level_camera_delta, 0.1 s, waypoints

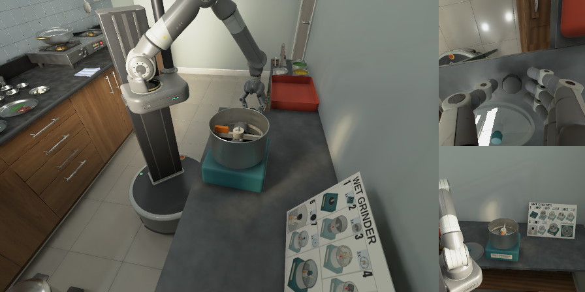R 175 685 1105, -1 100 -1, 92 0 -38, 56, tips 0 -41 176, 30 38 178, 0 38 178, -30 38 178. Base. Camera 727, -2 66 75, 100 3 0

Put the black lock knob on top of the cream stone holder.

R500505499501501500501t500500500i500500500m500500500r500500500 B500500499
